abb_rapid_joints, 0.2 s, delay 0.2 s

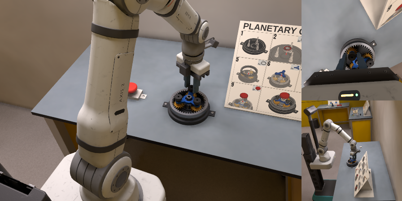R joints 11 19 117 0 44 17, 500 -88 79, 0 0 -100, -48 -88 0, 31. Torso joints 453. Camera -187 -273 710, 64 33 -70, 39 -92 -7
MoveAbsJ [11.4,18.6,117.2,0.3,44.2,17.3], vmax, fine, tool0;
g_MoveTo 31.4;
Set_torso [453.3];

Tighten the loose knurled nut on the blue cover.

MoveAbsJ [11.2,18.7,117.1,-0.3,44.2,-32.0], vmax, fine, tool0;
